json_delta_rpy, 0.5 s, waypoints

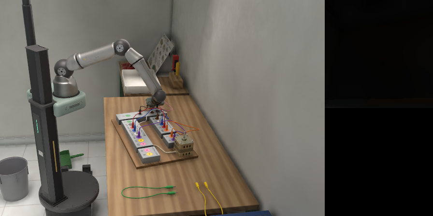R 437 -374 875, 45 62 -64, -81 58 0, 11. Base. Camera -1079 -1639 1805, 71 55 -43, 63 -77 5

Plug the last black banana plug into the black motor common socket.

{"arm": {"position": {"x": -51.6, "y": -85.8, "z": 113.8}, "rotation": {"roll": -28.7, "pitch": -11.7, "yaw": 16.3}, "grip": 0.00}, "base": {"forward": -0.1, "left": -0.1, "turn_left": 0.0}}
